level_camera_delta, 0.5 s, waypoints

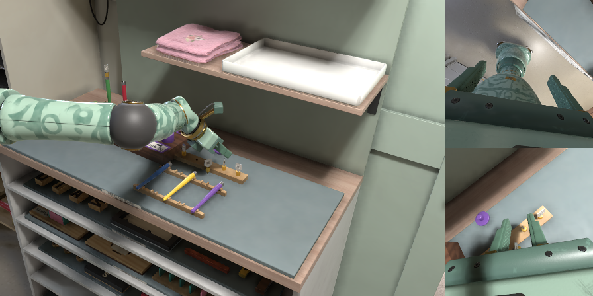R 33 657 1069, 61 71 36, 51 0 -86, 30. L -672 396 1065, 0 100 0, 99 0 -11, 110. Base. Camera 1609, 2 52 85, 100 -5 0

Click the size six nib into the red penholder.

R503534498499501500500 L500500500 B500500500
